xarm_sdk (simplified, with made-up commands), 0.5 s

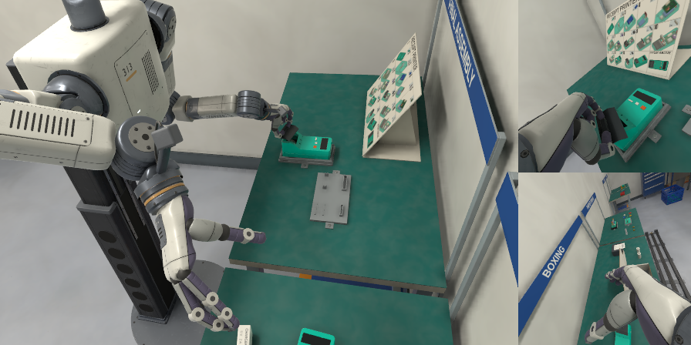R 490 -462 503, 83 4 -56, -11 -97 -23, 96, tips 15 -12 123, 21 106 124, 4 106 125, -13 107 122, -28 104 102. L 380 351 116, 19 8 -98, -32 -94 -14, 13, tips 16 -27 107, 17 -66 108, 6 -45 63, -10 -43 56, -22 -42 51. Camera 618 -739 961, -23 70 -68, 97 22 -9
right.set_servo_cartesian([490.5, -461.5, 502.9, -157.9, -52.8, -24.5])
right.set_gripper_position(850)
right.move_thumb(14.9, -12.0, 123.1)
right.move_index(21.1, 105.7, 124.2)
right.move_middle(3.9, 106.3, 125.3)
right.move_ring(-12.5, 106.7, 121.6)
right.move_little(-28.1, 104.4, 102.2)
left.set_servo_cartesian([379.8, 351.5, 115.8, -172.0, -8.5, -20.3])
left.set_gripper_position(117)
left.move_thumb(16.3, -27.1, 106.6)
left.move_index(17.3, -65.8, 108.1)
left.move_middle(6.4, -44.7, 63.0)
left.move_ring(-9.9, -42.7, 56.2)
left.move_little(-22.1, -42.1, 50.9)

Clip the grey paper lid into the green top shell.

right.set_servo_cartesian([490.6, -461.5, 502.6, -157.8, -52.7, -24.5])
left.set_servo_cartesian([383.8, 373.5, 102.8, -179.1, -1.3, -2.1])
left.set_gripper_position(0)
left.move_thumb(16.7, -31.3, 104.4)
left.move_index(18.5, -58.9, 105.3)
left.move_middle(6.3, -44.2, 63.7)
left.move_ring(-10.1, -42.1, 56.0)
left.move_little(-21.5, -41.7, 50.9)
